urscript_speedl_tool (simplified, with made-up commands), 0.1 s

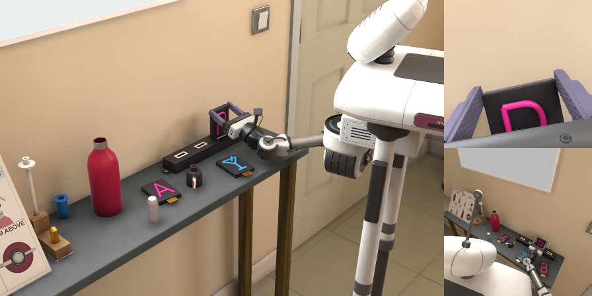R -9 867 1881, -68 -34 65, 68 1 73, 81. Base. Camera 1015, 0 48 88, 100 1 0

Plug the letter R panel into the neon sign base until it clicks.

speedl(in_tool([0.000, 0.000, 0.000, 0.00, 0.00, 0.00]), a=5)
rq_move(39)
set_base([0.000, 0.000, 0.00])
